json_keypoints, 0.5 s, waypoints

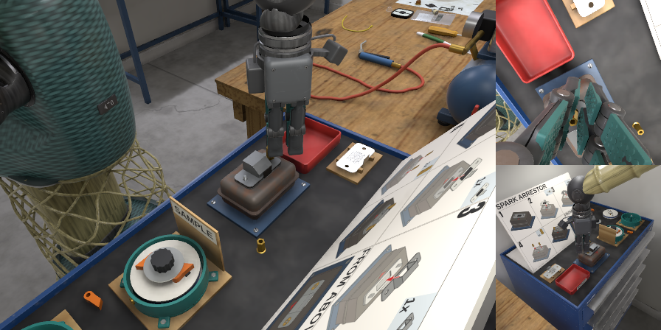R 723 -115 93, 1 0 -100, 53 -85 0, 10. Camera 894 -516 438, -38 64 -67, 88 47 -5
{"arm": {"points": [722.3, -115.7, 212.9, 715.1, -102.7, 92.9, 730.7, -127.9, 92.8]}}

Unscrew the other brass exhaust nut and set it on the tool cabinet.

{"arm": {"points": [706.4, -106.4, 212.6, 696.9, -104.8, 92.6, 717.2, -106.7, 92.7]}}
